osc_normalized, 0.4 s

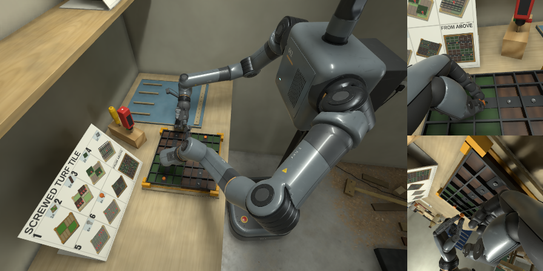R 542 -121 1007, 8 93 37, 5 36 -93, 26, tips 17 26 123, 25 68 124, 6 68 125, -13 40 67. L 566 46 963, -3 -48 -88, -99 -13 11, 0, tips 16 -39 124, 24 -54 126, 6 -44 67, -13 -41 61. Base. Camera 448 561 1726, -3 -63 -77, -100 5 0

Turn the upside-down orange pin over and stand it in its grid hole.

[0.031, 0.147, -0.059, 0.000, 0.000, 0.000, 0.45, 0.000, 0.000, 0.000, 0.000, 0.000, 0.000, 0.000, 0.000, 0.000, 0.000, 0.000, 0.000, -0.006, -0.032, 0.088, -0.416, 0.043, 0.000, 1.00, 0.000, 0.000, 0.000, 0.000, 0.000, 0.000, 0.000, 0.000, 0.000, 0.000, 0.000, 0.000, 0.000, 0.000, 0.000]
